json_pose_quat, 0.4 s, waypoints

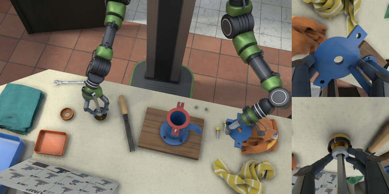R 530 -242 56, 38 26 -89, -55 84 1, 30, tips 0 -25 144, 12 24 147, -12 20 145. L 551 370 160, 12 -17 -98, 48 -85 20, 66, tips 0 43 143, 12 -41 145, -12 -39 145. Camera 1038 64 1277, -45 -8 -89, -18 98 1
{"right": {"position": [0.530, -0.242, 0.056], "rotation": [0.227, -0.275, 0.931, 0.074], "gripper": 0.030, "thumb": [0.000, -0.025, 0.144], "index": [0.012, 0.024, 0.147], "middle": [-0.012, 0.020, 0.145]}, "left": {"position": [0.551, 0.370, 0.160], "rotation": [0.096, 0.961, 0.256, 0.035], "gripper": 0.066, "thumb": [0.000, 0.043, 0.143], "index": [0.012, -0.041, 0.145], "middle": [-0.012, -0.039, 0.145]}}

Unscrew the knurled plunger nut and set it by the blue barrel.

{"right": {"position": [0.530, -0.244, 0.059], "rotation": [0.232, -0.304, 0.921, 0.075], "gripper": 0.032, "thumb": [0.000, -0.027, 0.144], "index": [0.012, 0.026, 0.147], "middle": [-0.012, 0.022, 0.145]}, "left": {"position": [0.551, 0.370, 0.162], "rotation": [0.096, 0.961, 0.255, 0.036], "gripper": 0.051, "thumb": [0.000, 0.014, 0.136], "index": [0.012, -0.021, 0.143], "middle": [-0.012, -0.023, 0.143]}}
